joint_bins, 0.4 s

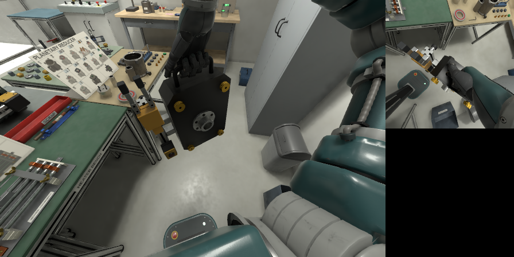R joints 131 45 -96 106 125 -100 51, 382 -105 1241, -57 -7 -82, 80 21 -57, 0, tips 55 100 78, 23 51 64, 5 48 60, -12 46 57, -28 42 60. Torso joints 707. Base. Head -17 52. Camera 130 -24 1420, 58 -18 -79, -29 -96 0

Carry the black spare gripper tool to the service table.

129 128 128 128 129 128 129 0 128 128 128 128 128 127 128 128 128 128 128 128 128 128 128 128 129 128 128 128 128
